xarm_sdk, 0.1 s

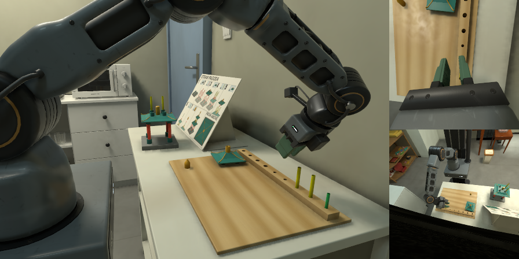R 595 72 117, -12 59 -80, 98 20 0, 22. Base. Camera 211 -394 320, 29 92 -27, 96 -30 0
arm.set_servo_cartesian([595.2, 72.5, 117.0, 179.7, -36.7, 102.0])
arm.set_gripper_position(198)
base.move(0.0, 0.0, 0.0)

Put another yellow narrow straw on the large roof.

arm.set_servo_cartesian([606.5, 47.5, 92.3, 179.6, -36.5, 102.0])
